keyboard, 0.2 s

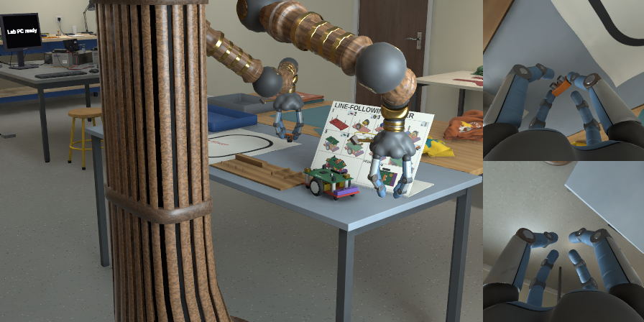R 429 567 1709, 0 100 0, 87 0 50, 38, tips 0 -29 179, 29 0 179, 0 29 179, -29 0 179. L 196 594 2564, 1 100 1, -68 0 74, 42, tips 0 24 184, 38 0 179, -1 -38 184, -37 0 178. Base. Camera 1467, 0 27 96, 100 1 0

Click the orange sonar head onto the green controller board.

L> a9 r14 s37 q6 x15
